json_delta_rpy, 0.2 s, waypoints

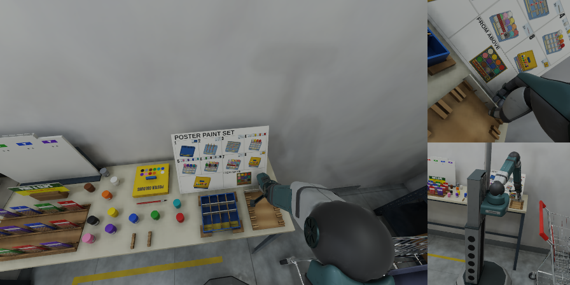R 221 570 35, 21 0 -98, 0 100 0, 13, tips 16 33 125, 21 60 125, 4 61 125. Base. Head 83 52. Camera -51 249 825, 8 62 -78, 99 -12 0

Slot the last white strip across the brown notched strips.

{"arm": {"position": {"x": -0.3, "y": -0.2, "z": 0.0}, "rotation": {"roll": 0.0, "pitch": -0.1, "yaw": 0.0}, "grip": 0.06, "thumb": {"thumb_x": 0.0, "thumb_y": 6.0, "thumb_z": 0.0}, "index": {"index_x": 0.0, "index_y": -4.0, "index_z": 0.0}, "middle": {"middle_x": 0.0, "middle_y": -5.0, "middle_z": 0.0}}}
